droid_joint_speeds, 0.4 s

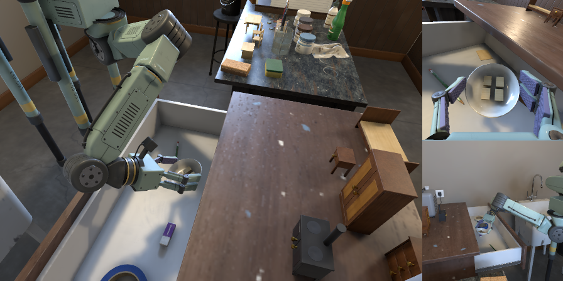R joints 27 116 118 92 -89 -116 17, 598 -363 122, 62 58 -52, 75 -63 20, 98. Torso joints 562. Camera 738 -736 658, -13 68 -72, 97 23 4

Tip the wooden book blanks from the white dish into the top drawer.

[0.21, -0.12, 0.19, -0.28, -0.04, 0.00, -1.04, 0.29, 0.001]
